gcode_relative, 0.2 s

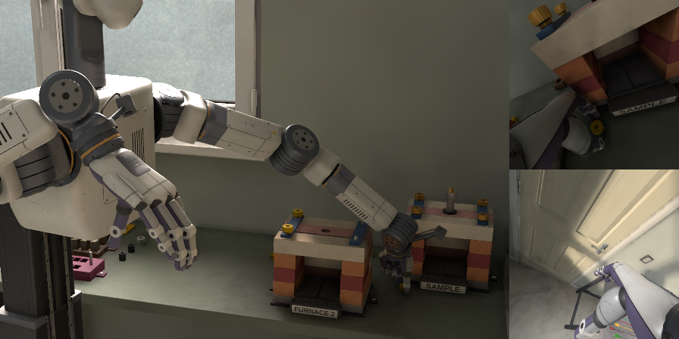R 420 -381 491, 0 0 -100, 100 0 0, 96, tips 15 -12 123, 21 106 124, 4 106 125, -13 107 122, -28 104 102. L 551 625 20, 14 7 -99, 41 -91 0, 35, tips 15 -22 125, 24 -71 126, 6 -72 125, -10 -40 66, -22 -40 59. Base. Camera 929 -1181 896, -39 87 -30, 91 41 0

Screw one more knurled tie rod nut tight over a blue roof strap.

T2 G91 G1 X-0.3 Y-0.3 Z-1.1 A0.0 B0.0 C0.0 S34.4
